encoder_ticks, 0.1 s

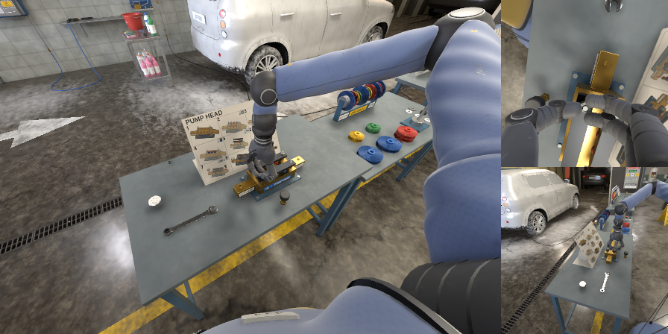R joints 104 43 -112 124 -74 2 143, 622 -199 104, 0 1 -100, 89 45 1, 3, tips 0 -15 158, 15 10 160, -15 10 160. Torso joints 719. Base. Head -15 46. Camera 133 -27 695, 67 -18 -72, -26 -97 0
3233,2535,778,3457,1203,2068,3673,3,0,-15,158,15,10,160,-15,10,160,719,0,0,2048,1878,2573

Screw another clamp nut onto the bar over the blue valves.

3249,2527,750,3457,1226,2068,3876,0,0,-12,156,15,7,158,-15,7,158,721,0,0,2048,1878,2573
